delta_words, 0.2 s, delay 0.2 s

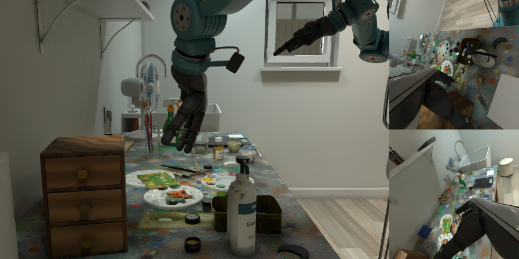R 261 -68 1024, -83 39 -39, -25 38 89, 72, tips 15 -12 123, 15 105 124, 6 44 74. L -33 132 622, -39 90 -21, -23 -31 -92, 96, tips 15 12 123, 23 -106 124, 6 -106 125. Camera 1122, 0 17 99, 100 0 0

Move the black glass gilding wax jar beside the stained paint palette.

R right 0t500500500i500500501m500500500 L right 33 down 3 away 24 tipaway 9 ccw 3 tipright 16t500500500
